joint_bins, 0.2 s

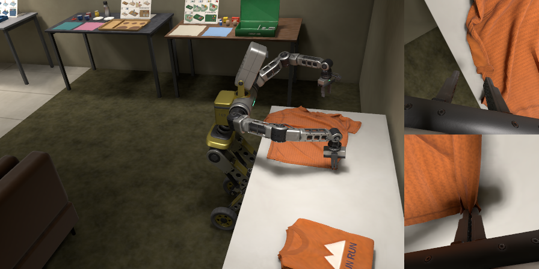R joints 100 29 -111 53 104 -77 -69, 611 -268 809, 10 0 -99, 99 0 10, 3. L joints 123 42 -119 72 111 -88 -14, 537 313 943, 9 2 -100, -62 -78 -8, 46. Torso joints 258. Base. Camera 477 -1894 2133, -29 77 -57, 95 30 -9

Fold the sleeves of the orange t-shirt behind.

128 128 128 128 128 128 128 0 121 123 126 125 130 134 157 108 129 128 128 128
